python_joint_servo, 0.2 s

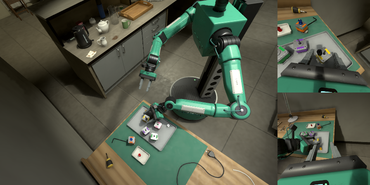R joints 66 -16 -70 69 -139 49 21, 611 377 984, 41 73 -55, 87 -50 -2, 45. L joints 2 65 -12 106 -148 45 42, 614 533 847, 77 12 -62, 15 -99 0, 68. Torso joints 609. Camera 608 938 1735, 4 -58 -81, -99 6 -10
right.servo_j([1.152, -0.272, -1.221, 1.201, -2.424, 0.864, 0.362])
right.gripper.move(0.045)
left.servo_j([0.035, 1.143, -0.205, 1.851, -2.581, 0.782, 0.735])
left.gripper.move(0.068)
torso.move(0.609)

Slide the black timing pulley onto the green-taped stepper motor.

left.servo_j([0.030, 1.127, -0.208, 1.841, -2.599, 0.774, 0.733])
